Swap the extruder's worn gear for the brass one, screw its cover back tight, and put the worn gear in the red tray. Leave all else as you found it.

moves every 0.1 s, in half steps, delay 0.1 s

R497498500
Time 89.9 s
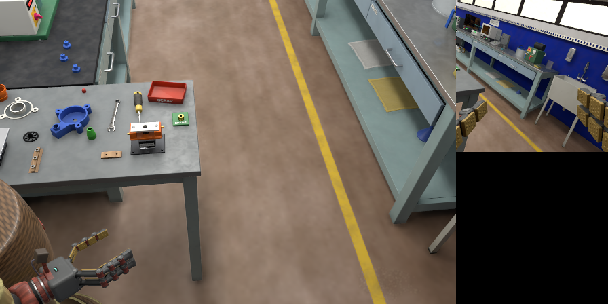C548 R439728380576507565562461432132e392618328

B500498501
B501494505
R498496501 B503488510
B505481516
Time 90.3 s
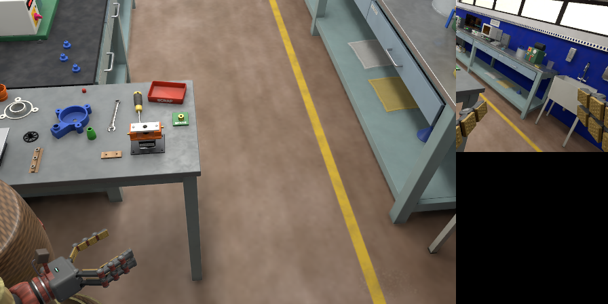C548 R440728380575507565562461432132e393618328

B506475521
B507469527
B509463532
B511457536
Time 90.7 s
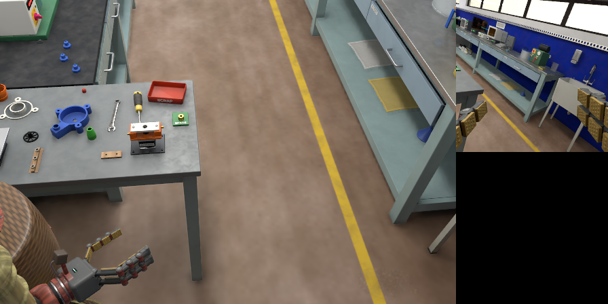C548 R450728382571507570566461436132e404618327

B512453540
B513448544
B514444548
B516440550
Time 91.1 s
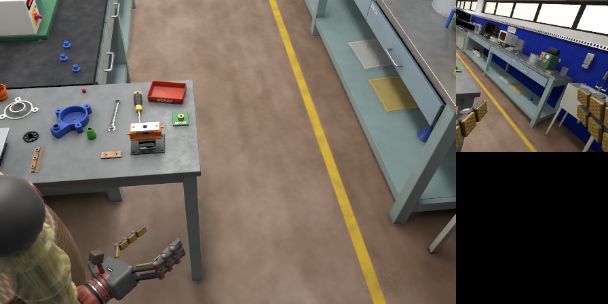C548 R467728386563507578573461444132e427618326

B517438553
B517436555
B517434557
B518432558
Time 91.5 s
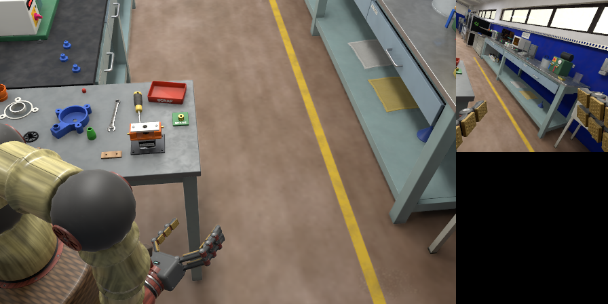C548 R488728394550507586581461456132e457618329

B519431558
B519431558
B518432558
B518434557
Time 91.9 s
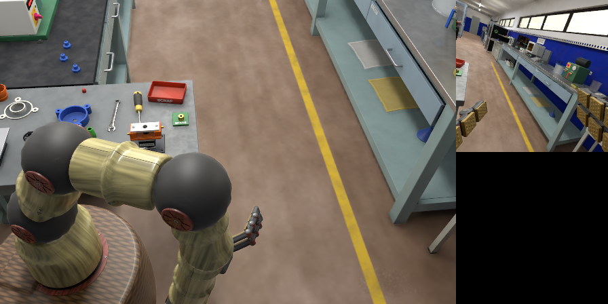C548 R510728406536507593587461469132e489618337

B517436555
B517438553
B515441551
B515444547
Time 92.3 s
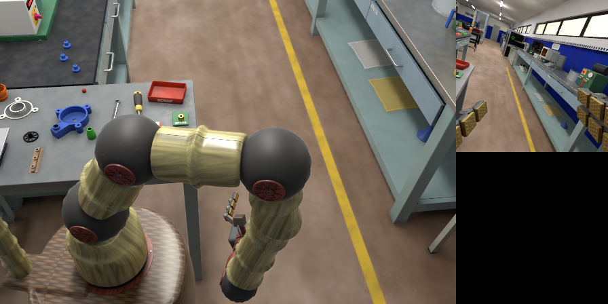C548 R528728421521507598591461483132e519618350

B513449544
B512453540
B510458536
B509463530
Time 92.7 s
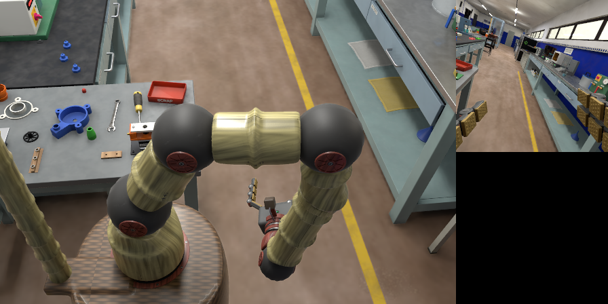C548 R541728435509507599592461494132e541618364

B507470526
B506476521
B504482516
B503488510
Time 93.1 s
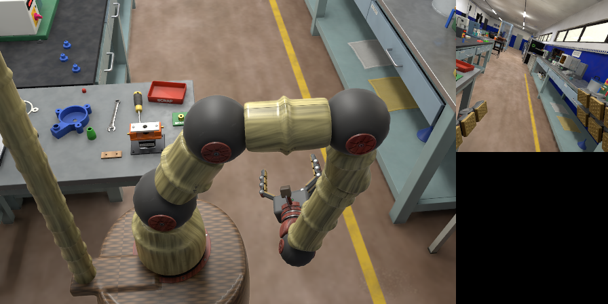C548 R547728444502507600592461500132e553618373

B501494504
hold
hold
hold
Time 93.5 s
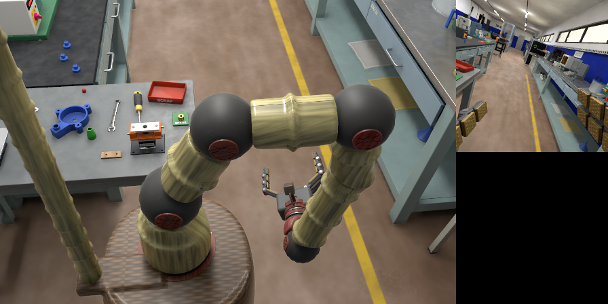C548 R548728445501507600592461501132e556618376

hold
hold
B500499501
B501497503
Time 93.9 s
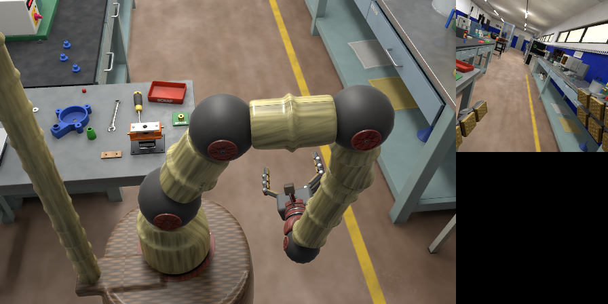C548 R549728445501507600592461501132e556618376

B502492507
B503487511
B504482516
B505478520
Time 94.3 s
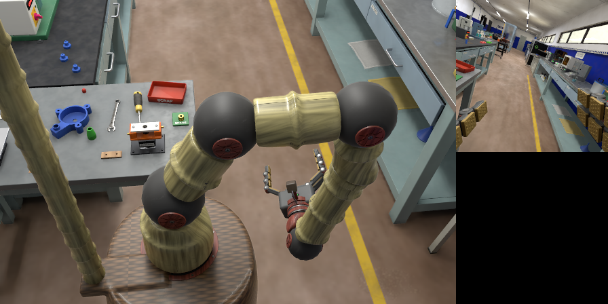C548 R550728448499507600592461503132e559618378

B506474524
B508470527
B509466531
B510461535
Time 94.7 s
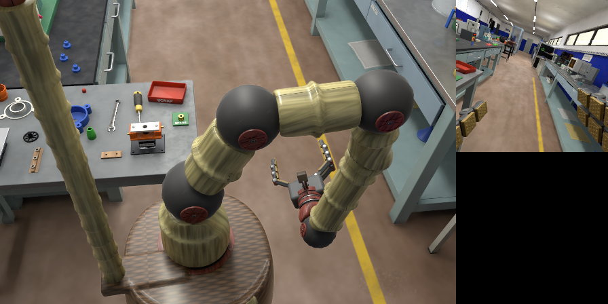C548 R555728456492507599592461510132e568618387

B511457539
B512454542
B513451546
B514447549
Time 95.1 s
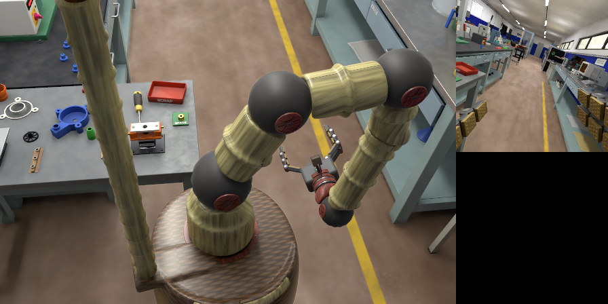C548 R562728471482507598590461520132e581618402

B516444551
B517441553
B517439556
B517437558
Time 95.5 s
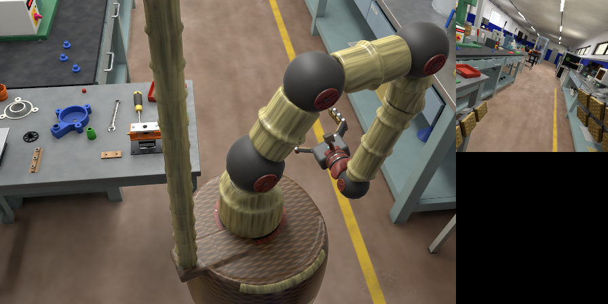C548 R567728492468507594586461532132e596618426

B518435560
B519433561
B520431563
B520430564
